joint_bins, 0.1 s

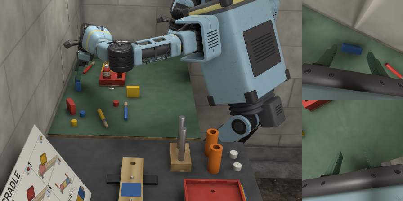R joints 118 -10 -84 111 -101 94 -94, 293 143 141, 21 15 -97, 57 -82 0, 54. L joints 101 77 -76 100 -110 86 -102, 496 531 80, 17 24 -96, 82 -57 0, 76. Torso joints 409. Base. Camera -846 1510 898, 58 -64 -50, -73 -68 3

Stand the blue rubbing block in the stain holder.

128 128 128 128 128 128 128 126 126 126 127 127 126 127 129 177 128 128 128 128
